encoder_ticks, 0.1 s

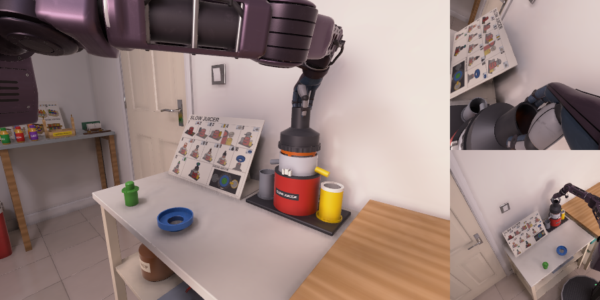R joints 73 71 -60 58 97 -67 -33, 530 -505 306, 0 0 -100, 97 26 0, 44, tips 13 12 105, 18 68 105, 3 68 105, -10 61 102, -23 63 92. Torso joints 714. Base. Camera -184 -457 367, 94 24 -24, 24 -97 -2
2882,2850,1360,2705,3152,1291,1676,44,13,12,105,18,68,105,3,68,105,-10,61,102,-23,63,92,714,0,0,2048

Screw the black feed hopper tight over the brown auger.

2871,2852,1361,2709,3156,1301,1676,29,15,49,93,17,45,100,4,56,102,-9,57,101,-23,63,92,714,0,0,2048
